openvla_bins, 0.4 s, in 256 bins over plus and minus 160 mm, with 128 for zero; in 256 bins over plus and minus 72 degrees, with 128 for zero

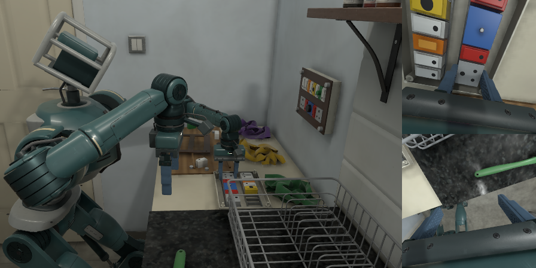R -71 99 764, -2 93 36, -6 36 -93, 110. L 101 159 1220, -2 93 36, -100 -1 -4, 43. Base. Camera 617, 2 -93 -36

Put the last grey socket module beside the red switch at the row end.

128 128 128 128 128 128 255 128 128 128 128 128 128 126 128 128 128
